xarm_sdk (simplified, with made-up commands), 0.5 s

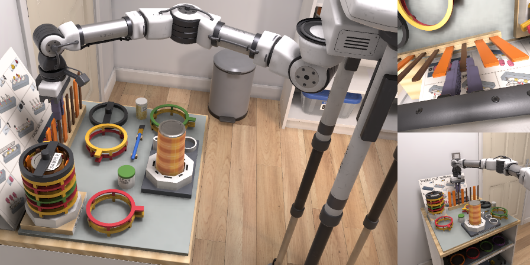R 898 80 173, 0 1 -100, -2 100 1, 11. Base. Camera 470 1077 1005, 3 -77 -64, -99 -11 8
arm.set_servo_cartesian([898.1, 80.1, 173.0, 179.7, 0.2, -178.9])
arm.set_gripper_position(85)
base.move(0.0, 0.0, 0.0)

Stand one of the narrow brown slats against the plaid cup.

arm.set_servo_cartesian([881.7, 76.2, 222.0, 179.7, 0.3, -176.9])
arm.set_gripper_position(3)
base.move(-0.1, 0.3, 0.0)
